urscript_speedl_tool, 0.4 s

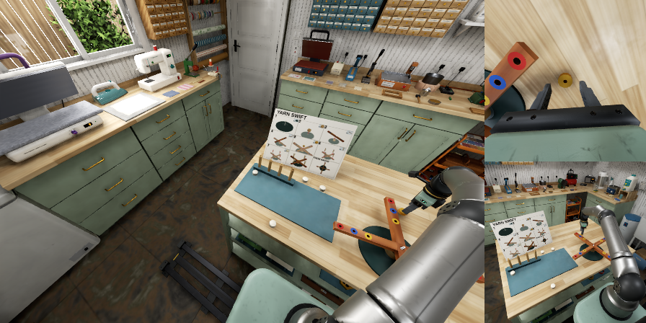R 756 673 348, 0 100 0, 85 0 52, 56. Base. Camera 727, 0 73 68, 100 0 0

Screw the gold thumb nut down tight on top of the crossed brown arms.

speedl(in_tool([0.001, 0.000, 0.003, 0.00, 0.00, 0.00]), a=5)
rq_move(126)
set_base([0.000, 0.000, 0.000])
